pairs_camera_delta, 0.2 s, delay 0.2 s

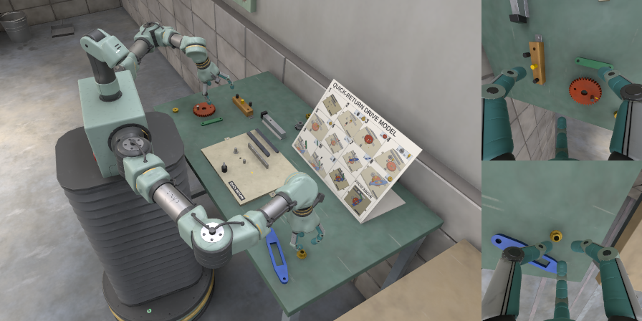R 198 245 1148, 16 72 67, 31 61 -73, 35, tips 0 -25 147, 22 13 146, -22 13 147. L -106 -308 1635, 29 55 78, -43 81 -41, 122, tips 0 69 146, 60 -34 147, -60 -34 147. Base. Camera 1057, -1 -72 -70

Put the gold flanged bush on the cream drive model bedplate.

R: position x=+1 y=+28 z=+27 rotation rx=-0.3 ry=-0.9 rz=+0.3 grip=+1 thumb thumb_x=+0 thumb_y=+0 thumb_z=+0 index index_x=+0 index_y=+0 index_z=+0 middle middle_x=+0 middle_y=+0 middle_z=+0 | L: position x=+0 y=+0 z=+0 grip=+1 thumb thumb_x=+0 thumb_y=+0 thumb_z=+0 index index_x=+0 index_y=+0 index_z=+0 middle middle_x=+0 middle_y=+0 middle_z=+0 | base forward=+0 left=+0 turn_left=+0.0
